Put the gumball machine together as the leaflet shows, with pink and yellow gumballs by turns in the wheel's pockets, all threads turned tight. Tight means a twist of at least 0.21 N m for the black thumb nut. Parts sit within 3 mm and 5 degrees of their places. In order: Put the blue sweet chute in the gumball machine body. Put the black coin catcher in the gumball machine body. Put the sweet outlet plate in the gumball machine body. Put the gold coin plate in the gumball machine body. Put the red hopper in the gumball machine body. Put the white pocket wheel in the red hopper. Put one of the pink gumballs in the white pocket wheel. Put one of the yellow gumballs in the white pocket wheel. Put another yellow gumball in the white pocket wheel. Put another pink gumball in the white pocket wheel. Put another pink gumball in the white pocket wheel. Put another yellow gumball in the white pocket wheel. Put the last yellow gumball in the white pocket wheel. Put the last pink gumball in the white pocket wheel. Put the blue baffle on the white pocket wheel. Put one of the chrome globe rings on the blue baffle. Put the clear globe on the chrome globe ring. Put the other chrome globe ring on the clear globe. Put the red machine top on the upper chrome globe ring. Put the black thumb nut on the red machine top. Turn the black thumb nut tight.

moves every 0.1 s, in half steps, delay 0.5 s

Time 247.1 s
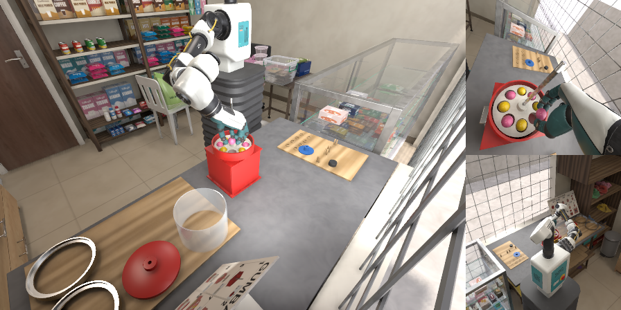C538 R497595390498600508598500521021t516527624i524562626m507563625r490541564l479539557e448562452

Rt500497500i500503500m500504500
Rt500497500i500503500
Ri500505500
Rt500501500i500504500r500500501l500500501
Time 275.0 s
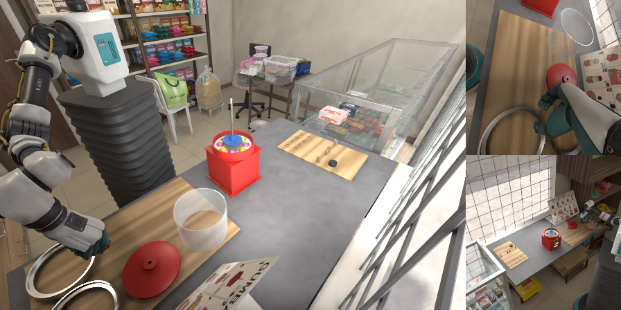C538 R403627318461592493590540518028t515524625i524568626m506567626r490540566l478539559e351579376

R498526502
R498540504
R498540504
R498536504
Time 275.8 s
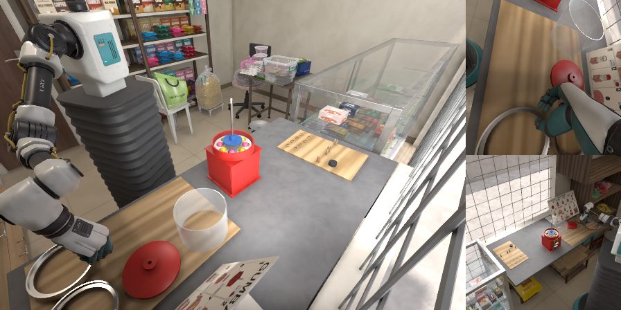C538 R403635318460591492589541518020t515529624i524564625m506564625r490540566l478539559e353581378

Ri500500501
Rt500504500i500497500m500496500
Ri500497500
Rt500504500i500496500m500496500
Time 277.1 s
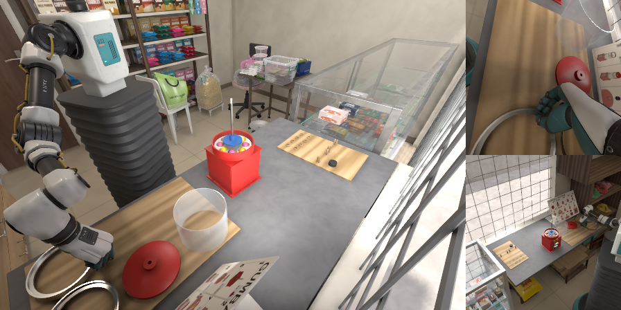C538 R403640318460591492589541518004t515537624i524556625m506555625r490540566l478539559e355583379

Rt501508498i500497499m500497499l501500497
Rt501508498i499496499m500496499r500500497
Rt501509497m500495498r500500497l500500498
Rt501510497i499495499l500500498
Rt501512496i499495498m499494497r500501498l500500498
Rt501513495r500501498l500501498
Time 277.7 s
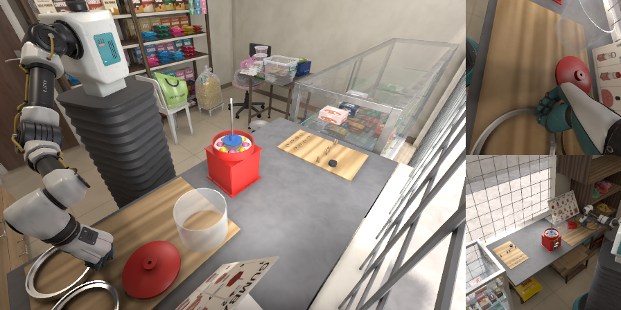C538 R403640318460591492589541518001t515539624i523554625m506554624r490540564l479539558e355583379

Rt501514495i499494498m499493497r500501498l500501498
Rt501515495i499494498r499501498l500501498
R498496502
Rt502515494r500501498l500501498
hold
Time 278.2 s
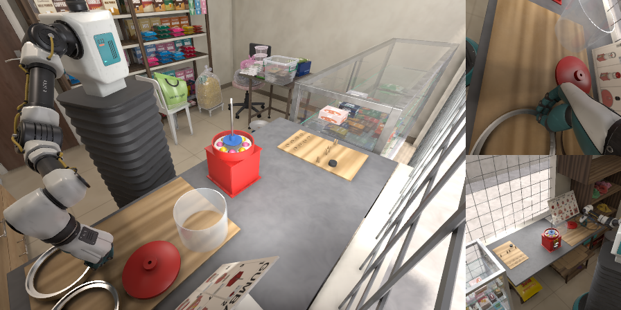C538 R403640318460591492590541518000t515539624i523553625m506554625r491541560l479540554e355583379

hold
R498472502t501515494r499501499
R500446504
R511420509500506502500
R527410516500512502500
R554408528500516502500
R573414538500516500500
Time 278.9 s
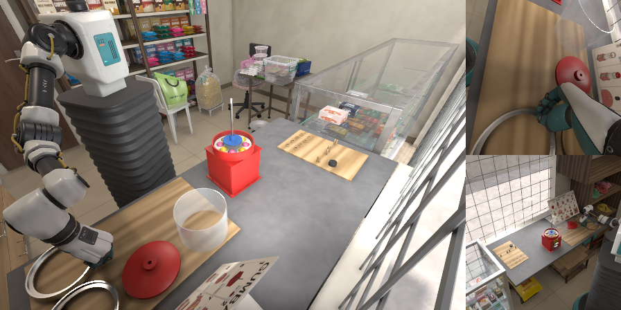C538 R403640318460591492590540518000t515539624i523553625m506554625r490542557l478541551e355583379

R587422545502514500500
R589424547500514500500
R586424549500516500500
R586422549500516500500
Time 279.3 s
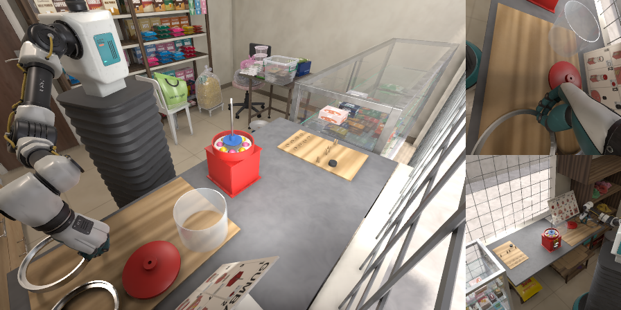C538 R405628319460591493590541515000t515539624i523553625m505554625r490543556l478542551e354580377

R584420549500516500500
R582422549500516502500
R582422551500516502500
R582422551500516500500
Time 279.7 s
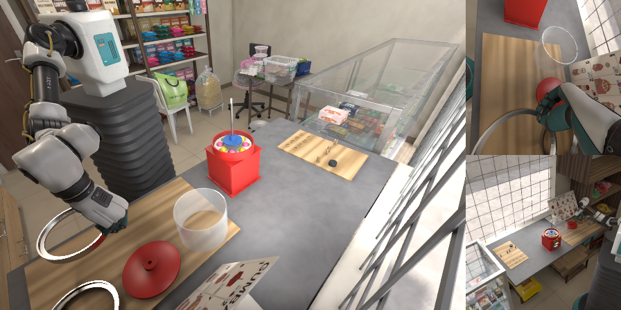C538 R421612327459591498591541506000t515539624i523553625m505554625r489543556l478542551e367579380

R571432548500514500500
R553444538498510500500
R530464524
hold
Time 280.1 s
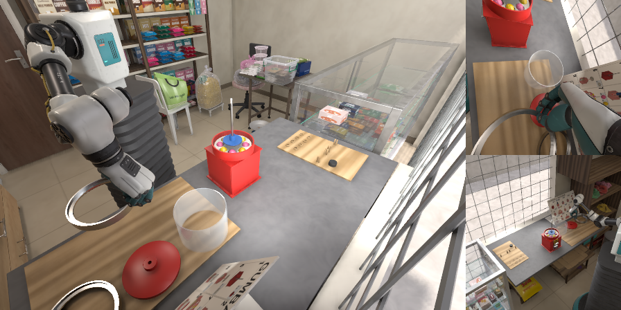C538 R438598336460591503591541496000t515539624i523553625m505554625r489543556l478542551e385574386

hold
hold
hold
Rt501515495m500492496 B501499501
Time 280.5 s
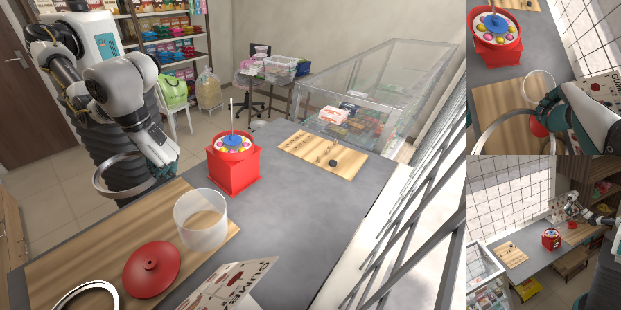C538 R452585345460591506590541487000t515539624i523553625m505554625r489543556l478542551e399566392

B505492510
B514480526
B523469543
R503504488502502502500 B530461553
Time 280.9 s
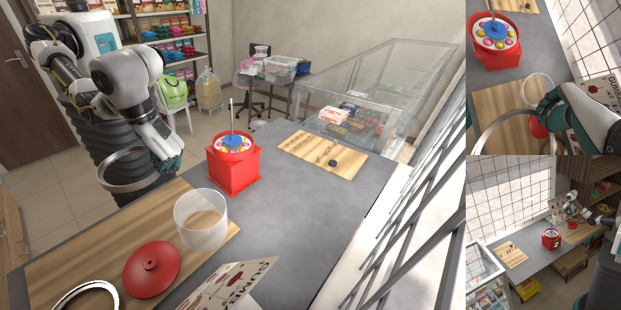C538 R454584346460591506590540486000t515539624i523553625m505554625r489543556l478542551e401564393

B532458556
B529462551
B521471539
B510485521
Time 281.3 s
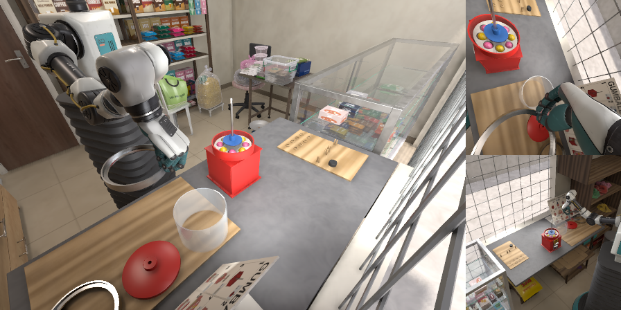C538 R459583347460592504591540489000t515539624i523553625m506554625r489543556l478542551e405564390

hold
hold
hold
R503502492
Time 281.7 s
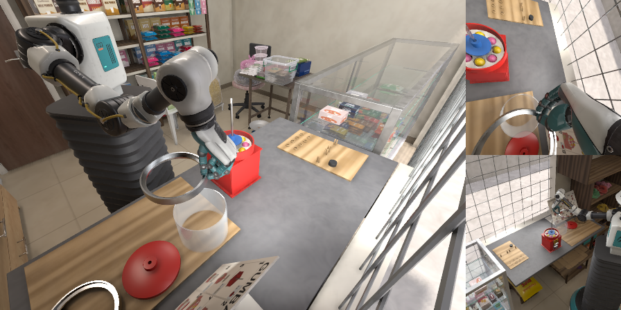C538 R486585340459591500591541503000t515539624i523553625m506554625r489543556l478542551e425564378

hold
hold
hold
hold
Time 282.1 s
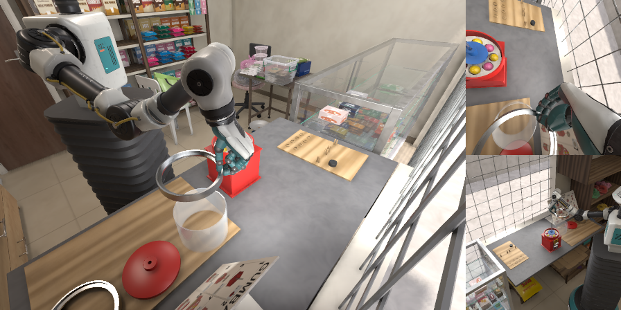C538 R491583344460591497591541506000t515539624i523553625m506554625r489543556l478542551e429565377

hold
hold
R516478523496504500500
R535456545494510500500
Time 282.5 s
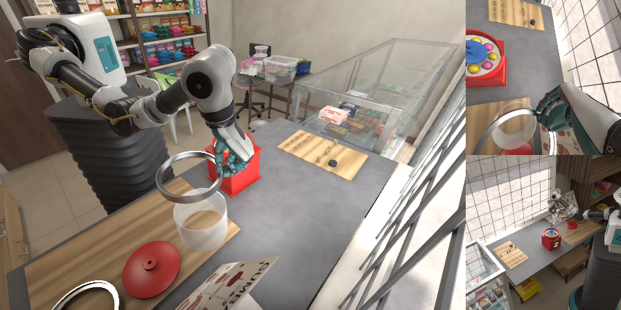C538 R492584342459591498591541506000t515539624i523553625m506554625r489543556l478542551e430564377

R551436566494514500500
R552428576496516502500
R550424582498516502500
R544422584498516500500
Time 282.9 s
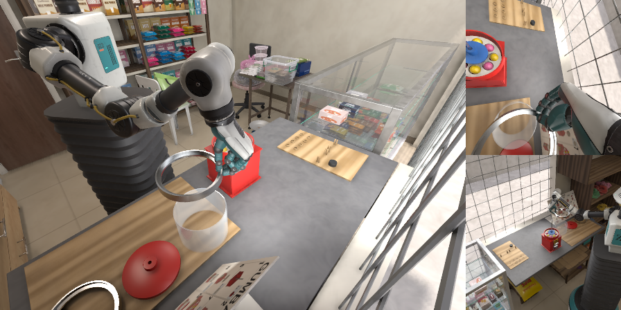C538 R492583343459591498591541506000t515539624i523553625m506554625r489543556l478542551e430564378

R540422583500516500500
R535422585500518500500
R531430591500518500500
R528444601500518500500
